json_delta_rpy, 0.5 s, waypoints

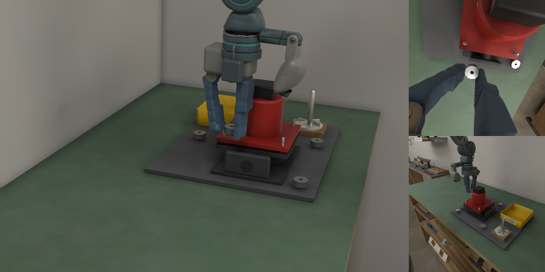R 568 216 109, 0 0 -100, -98 -19 0, 24. Camera 40 1086 488, 53 -77 -36, -82 -58 4

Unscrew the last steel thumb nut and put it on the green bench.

{"arm": {"position": {"x": -46.3, "y": 50.3, "z": -65.8}, "rotation": {"roll": 0.1, "pitch": 0.4, "yaw": -10.7}, "grip": 0.00}}
